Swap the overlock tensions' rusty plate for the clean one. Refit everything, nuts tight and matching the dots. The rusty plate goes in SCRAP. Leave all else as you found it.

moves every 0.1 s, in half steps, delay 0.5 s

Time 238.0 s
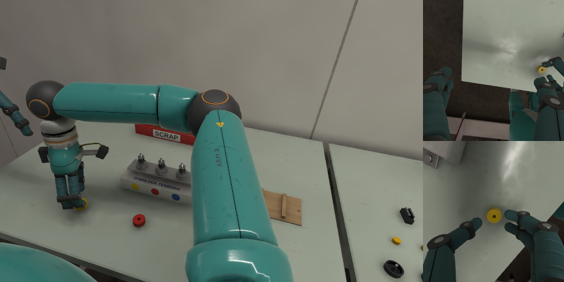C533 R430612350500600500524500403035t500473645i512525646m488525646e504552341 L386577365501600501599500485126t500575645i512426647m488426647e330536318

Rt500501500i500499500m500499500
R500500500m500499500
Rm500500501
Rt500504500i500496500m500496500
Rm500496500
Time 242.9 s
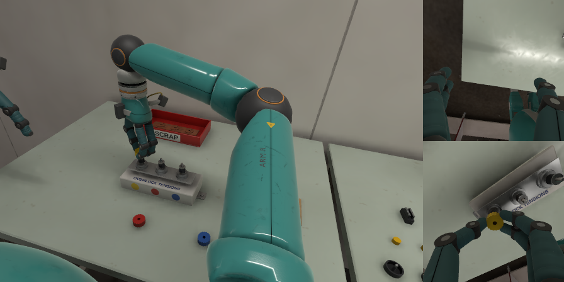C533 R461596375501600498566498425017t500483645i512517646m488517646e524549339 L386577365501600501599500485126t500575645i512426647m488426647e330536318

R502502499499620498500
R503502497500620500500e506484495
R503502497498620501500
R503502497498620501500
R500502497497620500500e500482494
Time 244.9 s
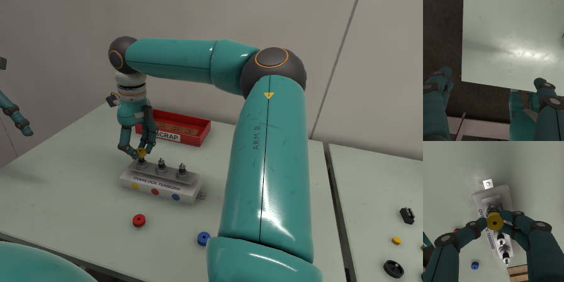C533 R461596374502600501564498576017t500483645i512517646m488517646e523531334 L387577365501600501599500485126t500575645i512426647m488426647e330535318

R498502501498570501500
R500502500500526500500
hold
hold
R500502500500496500500t500508497i500493497m500494498
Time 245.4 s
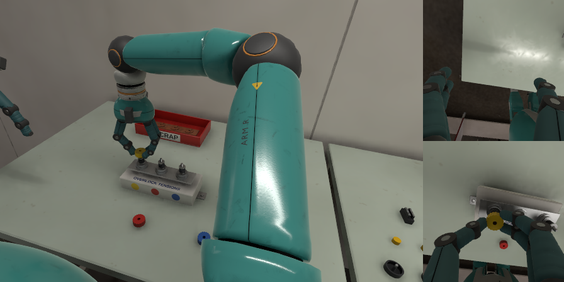C533 R461596375502600499597498478017t500483645i512517646m488517646e519526331 L387577365501600501599500485126t500575645i512426647m488426647e330536318

R500502500500492500500t500503499i500497499m500498499
R500502500500480500500t500499500i500501500m500501500
R500502500500462500500t500498500i500502500m500502500
R500502500500428500500t500498500i500502500m500502500
R500500500501398502500m500502500
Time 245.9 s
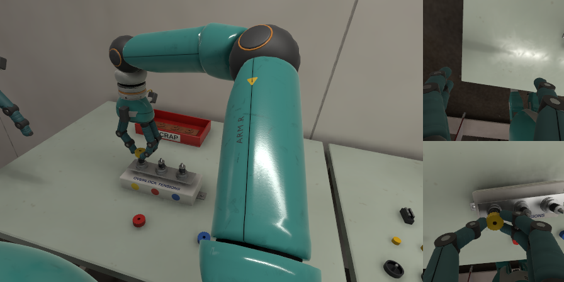C533 R461596375502600499594498467017t500483645i512517646m488517646e519525331 L386577365501600501599500485126t500575645i512426647m488426647e330536318

R501498502501384502500i500501500e514518507
R503498500501382502500
R502498499501382502500
R502498499501382502500e509518508
R503500500500380500500
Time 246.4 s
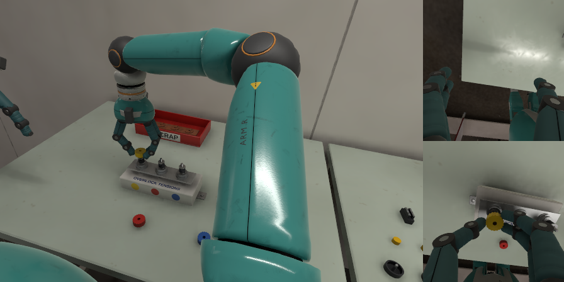C533 R461597374502600499600498508023t500480645i512520646m488519646e520527332 L386577365501600501599500485126t500575645i512426647m488426647e330536318

R503500500500380500500e508518506
R501500502500382500500
R500500500500380500500
R500500500500382500500e502516506
R500500500500382500500t500501499
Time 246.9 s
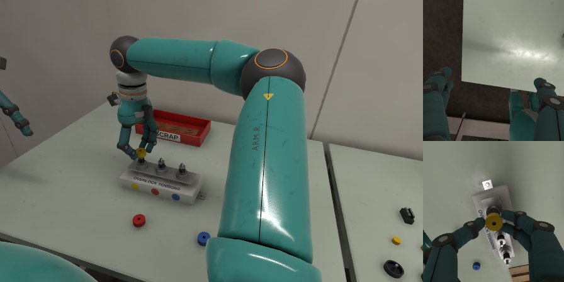C533 R461596374501600501526499596024t500479645i512520646m488520646e524534334 L386577365501600501599500485126t500575645i512426647m488426647e330536318

R500500500500380500500
R500502500500380500500t500501500e501514504
R498500501501382502500t500501500
R500500500503382500500
R500502500502380499500e503516503
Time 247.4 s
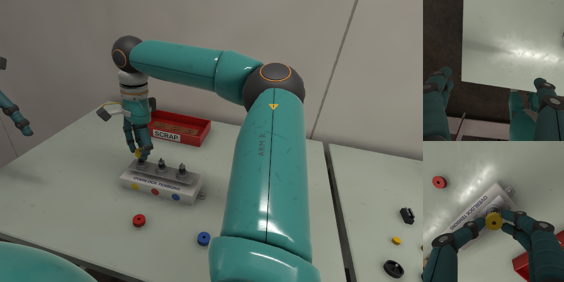C533 R462596374500600500425500566024t500479645i512520646m488520646e526539336 L387577365501600501599500485126t500575645i512426647m488426647e330536318

R498500501500380500500
R499500498500382500500e498512504
R500500500503382500500
R499500498503380500500e498512504
R499502498500382500500
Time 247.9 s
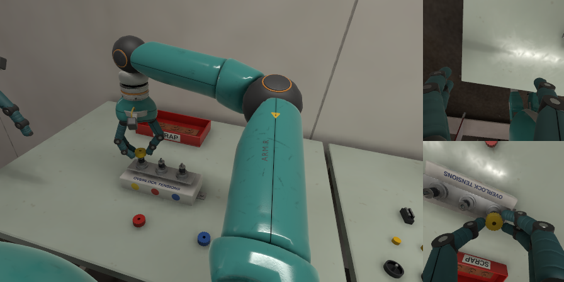C533 R462596374500600500408500461024t500479645i512520646m488520646e526544337 L387577365501600501599500485126t500575645i512426647m488426647e330536318

R500500500500382500500e495508504
R500500500500390500500t500502499
R499500498500430500500
R499500498500474500500
hold
